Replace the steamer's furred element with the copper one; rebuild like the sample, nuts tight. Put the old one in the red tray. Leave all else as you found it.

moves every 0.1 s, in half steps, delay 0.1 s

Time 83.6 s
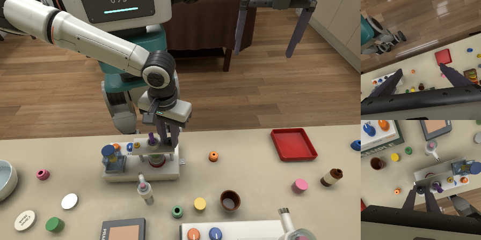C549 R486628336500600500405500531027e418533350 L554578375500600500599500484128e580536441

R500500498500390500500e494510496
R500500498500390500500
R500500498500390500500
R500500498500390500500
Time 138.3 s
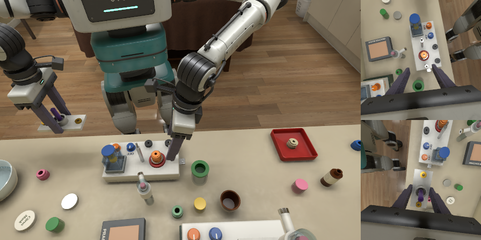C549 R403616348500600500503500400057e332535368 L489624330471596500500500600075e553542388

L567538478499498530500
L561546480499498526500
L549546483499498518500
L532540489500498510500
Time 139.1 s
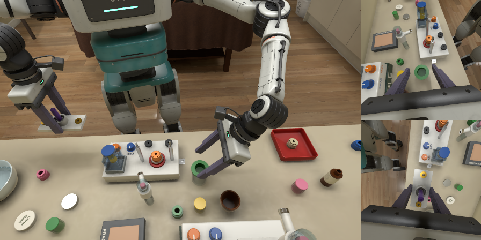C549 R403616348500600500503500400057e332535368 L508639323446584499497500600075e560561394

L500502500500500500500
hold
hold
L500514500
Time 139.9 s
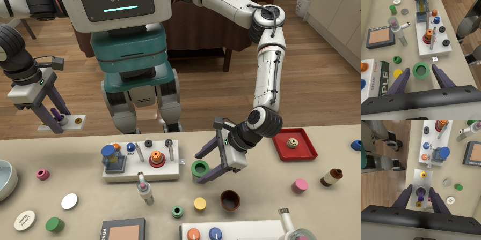C549 R403616348500600500503500400057e332535368 L508649323446584499497500600075e558565393

L500558500498500500500e482528493
L500536498
L500522500
hold
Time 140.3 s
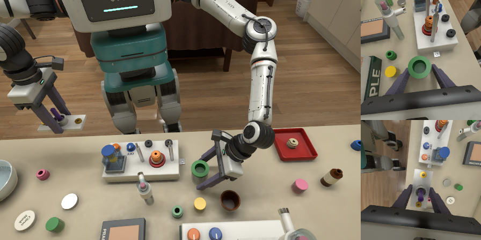C549 R403616348500600500503500400057e332535368 L508661323446584498497500600075e554573392

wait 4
L500500500500500500475
hold
hold
hold
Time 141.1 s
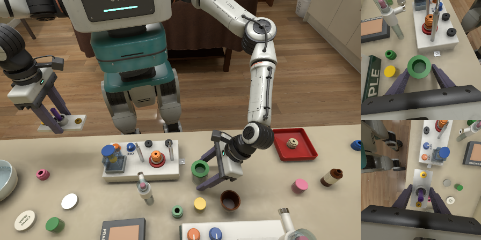C549 R403616348500600500503500400057e332535368 L508661323446584498497500600075e554573392

hold
hold
L500496500500500500494
L500486500
L500464500
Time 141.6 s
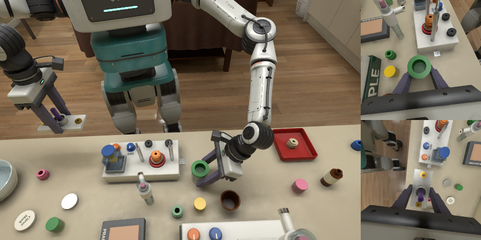C549 R403616348500600500503500400057e332535368 L508661323446584498497500600054e554573392

L500442500
L496422502
L492406502e522446509
L486398506e520440507
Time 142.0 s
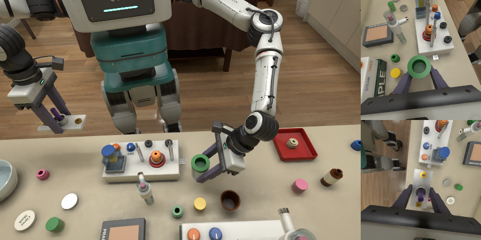C549 R403616348500600500503500400057e332535368 L508650323446584498497501600053e558567394

L478396507
L470400511
L462404513
L451410517
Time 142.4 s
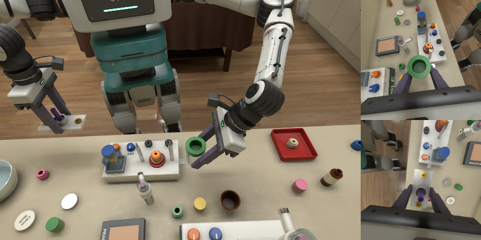C549 R403616348500600500503500400057e332535368 L503627325446584498497501600053e562555396

L441418520e498454500
L435434522
L433458524
L433486522
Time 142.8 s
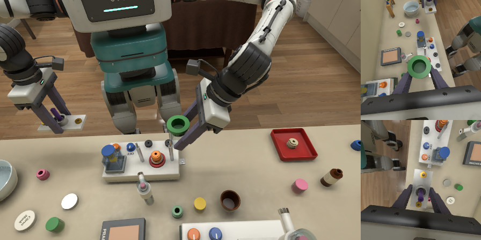C549 R403616348500600500503500400057e332535368 L491610329446584498497501600053e562545396

L439512520
L447540518
L456566515e486522484
L466582511e486530484
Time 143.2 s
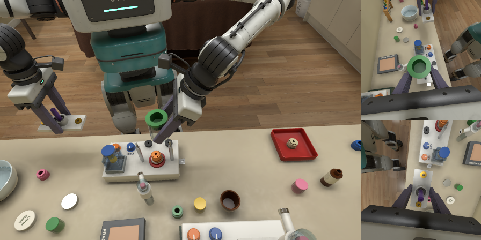C549 R403616348500600500503500400057e332535368 L478612333446584498497500600053e560545394

L478588507e486538486
Re500502500 L488580506e490538490
L494562502
L498540500
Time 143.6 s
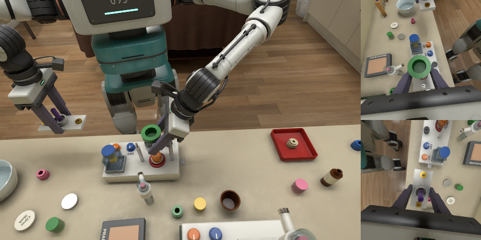C549 R403616348500600500503500400057e332536368 L472630335446584499498500600053e557553390

L502528502
L500510500
L500502500
hold
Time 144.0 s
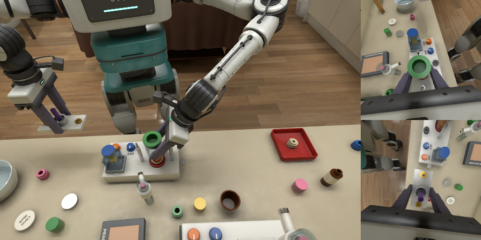C549 R403616348500600500503500400057e332535368 L472637335446584498497500600053e556556390

hold
L502512500
L500526500
L500536500
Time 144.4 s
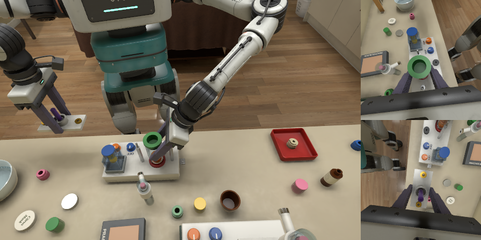C549 R403616348500600500503500400057e332535368 L472639335446584498497500600053e556557390

L500540500
L500532500
L502522500
L502516500
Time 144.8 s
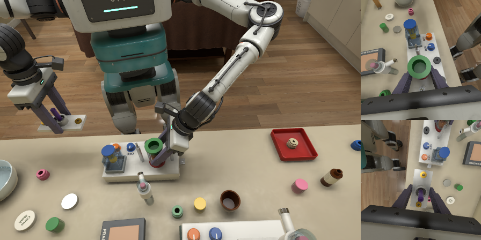C549 R403616348500600500503500400057e332535368 L472646335446584498497500600053e555562389

L500512500
L500506500
hold
hold
L500504500502500500519
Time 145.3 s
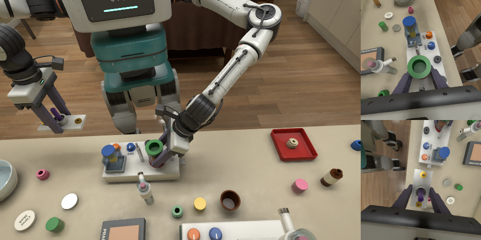C549 R403616348500600500503500400057e332535368 L472648335446584498497500600053e554563389

hold
L500502500500500500500
hold
hold
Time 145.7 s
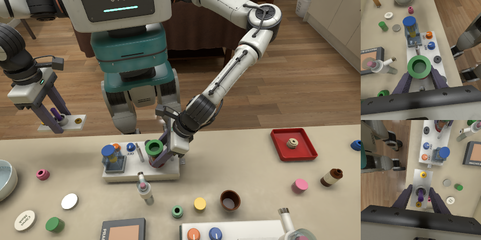C549 R403616348500600500503500400057e332535368 L472648335446584498497500600064e554563389

hold
L500492500
L500478500e502482500
R506500498 L500454500e508468502
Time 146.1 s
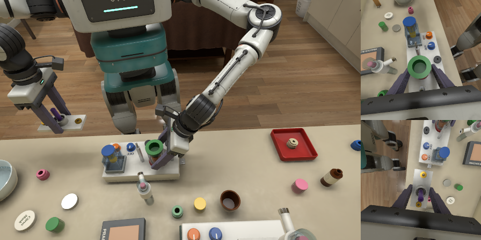C549 R403616348500600500503500400057e332535368 L472647335446584499497500600072e554563389

R514500498 L500428502e512458506
R530498495 L502414500e514454508
R552496492 L506414498e512454508
R570498488 L522430499500500496500
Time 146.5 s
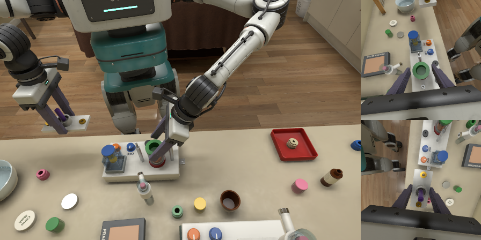C549 R408616347500600500503500400057e335534365 L472631335446584498497500600072e557555390

R582498484 L548450495500500492500
R588494485 L572466492502502488500
R590494485 L592476489503500482500
R590496485e587488465 L602484489501500476500
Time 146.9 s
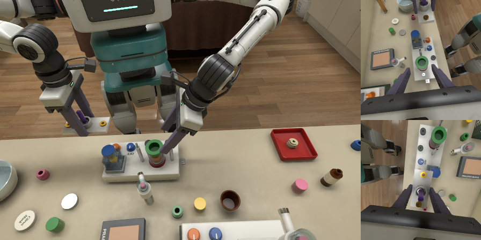C549 R426615344499600500503500400057e352530353 L485621334452588499497500600072e560547394

R590498485e587490470 L604492489501500474500
R590498485e587496476 L604496489501500474500
R591500483e585502480 L604498489501500472500e504474508
R589500483e584506484 L606498487501500472500e502476506
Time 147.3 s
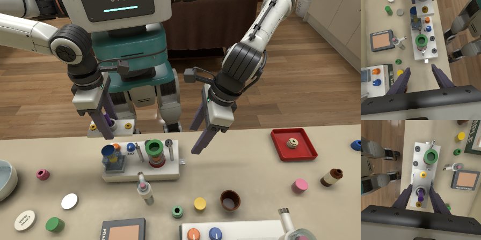C549 R446615340499600500503500400057e372528347 L508619332470595499497500600072e563542397

R588504485e584510490 L606498487501500474500e502484506
R586510484e582514494 L608500489501500476500e502490506
R580516486e576518498 L610500487501500476500e502492504
R564524488500498498500e562522500 L606500487501500478500e502496504
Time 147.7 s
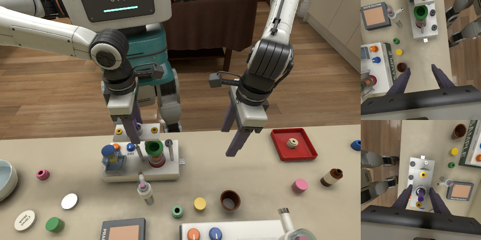C549 R466617337499600500503500400057e391531344 L532619329488599500497500600072e563538399

R540532491 L600502489501500482500e504500504
R520530495 L584502490500500488500e504502502
R506522498 L562500494
R500514500 L540500495500500496500
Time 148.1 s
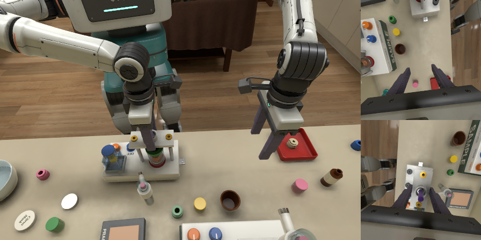C549 R474623335500600500503500400057e401535344 L552619327499600500497500600072e564538400

L524500497
L512500498
hold
hold
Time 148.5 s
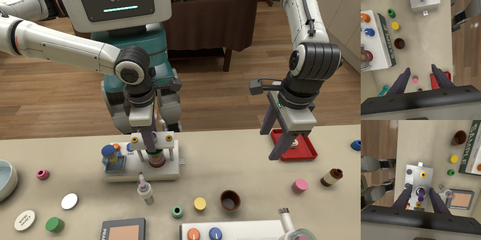C549 R473624335500600500503500400057e401536344 L557619326500600500497500600072e564539400

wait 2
R500506500
R500512500
R500516500
R500516500
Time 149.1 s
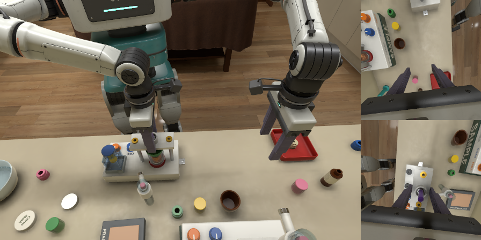C549 R473626335500600500504500400057e402537344 L557619326500600500497500600072e564539400

R500514500
R500510500
R500506498
R502504498
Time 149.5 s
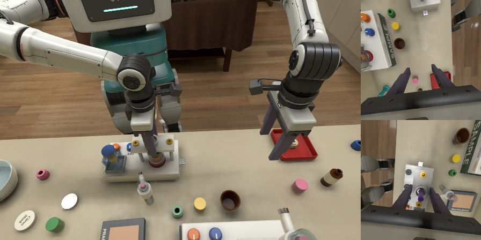C549 R473629335500600500504500400057e402539343 L557619326500600500497500600072e564539400

hold
R504500500
R502500502
R500500504
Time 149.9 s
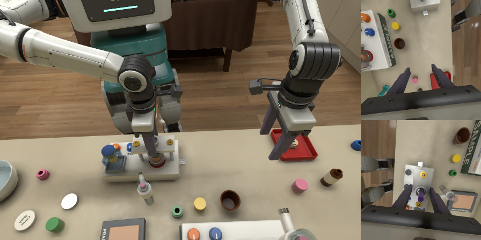C549 R474629335500600500503500400057e403539344 L557619326500600500497500600072e564539400

R498502504
R496500502
R496500500
R498500498
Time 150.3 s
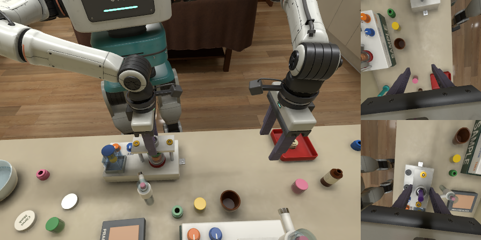C549 R473630336500600500503500400057e402539343 L557619326500600500497500600072e564539400

hold
R500502498
R502506498
R500508500
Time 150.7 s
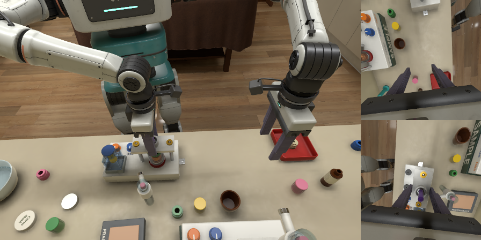C549 R473630335500600500503500400057e402539343 L557619326500600500497500600072e564539400

R500508500
R500508500
hold
R500502500
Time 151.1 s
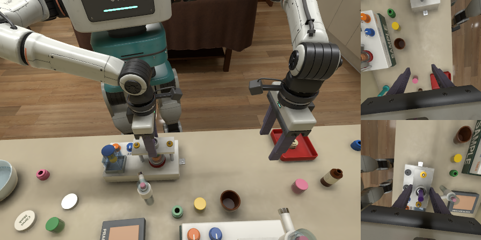C549 R473632335500600500504500400057e402540343 L557619326500600500497500600072e564539400

hold
hold
R500502500500500500515
hold
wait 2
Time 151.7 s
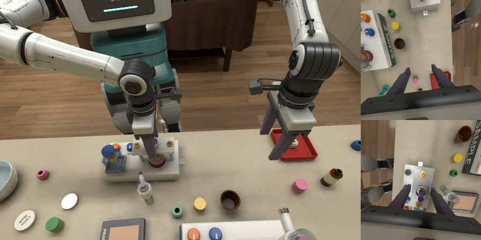C549 R473632335500600500504500400072e403540343 L557619326500600500497500600072e564539400

R500490500
R500476500
R504456504500494500500
R508438514500480500500
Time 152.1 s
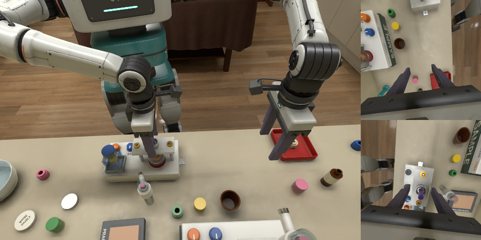C549 R473628335500600500504500400072e402539343 L557619326500600500497500600072e564539400

R513428524500460500500
R519428535500440500500
R523444539500428500500
R523468543500424502500
